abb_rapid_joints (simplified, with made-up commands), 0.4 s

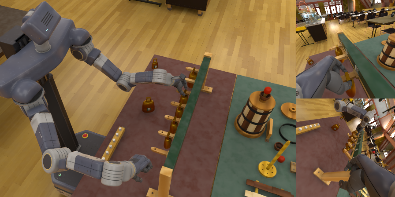R joints 35 85 -40 39 85 -100 -94, 638 -300 305, 34 1 -94, -3 100 0, 18, tips 15 24 125, 15 70 125, 6 43 74, -10 40 66, -22 39 60. L joints 0 59 -16 68 -29 -104 96, 668 251 253, 47 1 -88, -2 -100 -2, 14, tips 15 -26 124, 16 -65 125, 7 -45 63, -10 -43 56, -22 -42 50. Torso joints 540. Base. Camera 815 -703 1256, -24 62 -75, 93 36 0
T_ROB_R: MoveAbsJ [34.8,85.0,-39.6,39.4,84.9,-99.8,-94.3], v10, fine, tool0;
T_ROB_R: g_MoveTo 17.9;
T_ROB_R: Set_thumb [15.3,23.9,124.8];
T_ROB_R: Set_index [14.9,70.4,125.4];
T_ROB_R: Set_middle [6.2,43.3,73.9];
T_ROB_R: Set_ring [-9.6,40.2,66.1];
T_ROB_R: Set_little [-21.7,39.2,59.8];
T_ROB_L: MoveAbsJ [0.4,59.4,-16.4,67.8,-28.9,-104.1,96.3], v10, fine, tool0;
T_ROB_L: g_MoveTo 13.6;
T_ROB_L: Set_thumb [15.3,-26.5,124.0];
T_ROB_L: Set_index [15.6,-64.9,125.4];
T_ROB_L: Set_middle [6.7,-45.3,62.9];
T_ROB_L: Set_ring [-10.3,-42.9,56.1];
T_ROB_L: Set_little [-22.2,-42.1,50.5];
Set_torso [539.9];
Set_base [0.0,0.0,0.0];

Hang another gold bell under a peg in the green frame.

T_ROB_R: MoveAbsJ [34.7,85.0,-39.6,39.3,84.9,-99.8,-94.4], v10, fine, tool0;
T_ROB_R: g_MoveTo 17.8;
T_ROB_R: Set_thumb [15.9,23.3,124.7];
T_ROB_R: Set_index [14.7,69.9,125.3];
T_ROB_R: Set_middle [5.8,43.9,73.7];
T_ROB_R: Set_ring [-9.7,40.5,65.4];
T_ROB_R: Set_little [-21.4,39.3,59.0];
T_ROB_L: MoveAbsJ [0.3,59.4,-16.5,67.8,-28.8,-104.2,96.2], v10, fine, tool0;
T_ROB_L: g_MoveTo 17.4;
T_ROB_L: Set_thumb [15.4,-23.6,124.0];
T_ROB_L: Set_index [15.5,-68.5,125.5];
T_ROB_L: Set_middle [6.7,-45.4,62.9];
T_ROB_L: Set_ring [-10.4,-43.2,56.1];
T_ROB_L: Set_little [-21.5,-41.7,50.9];
Set_base [0.1,0.1,0.0];
